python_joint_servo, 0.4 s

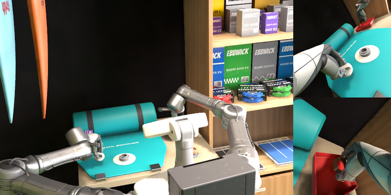R joints 87 49 -69 56 -130 67 -121, 875 -311 60, 21 -11 -97, 85 -46 24, 53, tips 13 16 134, 25 85 135, 7 84 136, -11 79 131. L joints 80 72 -78 118 54 -38 52, 696 177 65, 24 -14 -96, -82 51 -28, 9, tips 16 -36 134, 26 -60 136, 7 -63 135, -11 -47 60. Torso joints 458. Base. Camera -758 349 863, 90 -27 -34, -31 -95 -7
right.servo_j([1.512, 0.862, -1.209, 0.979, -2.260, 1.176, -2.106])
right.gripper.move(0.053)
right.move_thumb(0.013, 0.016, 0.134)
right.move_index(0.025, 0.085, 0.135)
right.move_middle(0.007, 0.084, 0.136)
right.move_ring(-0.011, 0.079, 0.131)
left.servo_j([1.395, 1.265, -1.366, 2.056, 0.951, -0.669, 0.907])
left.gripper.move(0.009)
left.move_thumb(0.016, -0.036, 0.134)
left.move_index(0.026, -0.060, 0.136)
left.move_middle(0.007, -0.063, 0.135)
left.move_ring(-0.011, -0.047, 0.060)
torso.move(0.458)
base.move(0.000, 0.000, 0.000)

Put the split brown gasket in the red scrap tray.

right.servo_j([1.515, 0.842, -1.211, 0.925, -2.269, 1.161, -2.120])
right.gripper.move(0.037)
right.move_thumb(0.013, 0.021, 0.133)
right.move_index(0.025, 0.084, 0.135)
right.move_middle(0.007, 0.084, 0.135)
right.move_ring(-0.011, 0.080, 0.131)
left.servo_j([1.396, 1.266, -1.366, 2.056, 0.952, -0.668, 0.907])
left.gripper.move(0.000)
left.move_thumb(0.016, -0.053, 0.128)
left.move_index(0.024, -0.050, 0.133)
left.move_middle(0.007, -0.056, 0.132)
left.move_ring(-0.011, -0.046, 0.061)
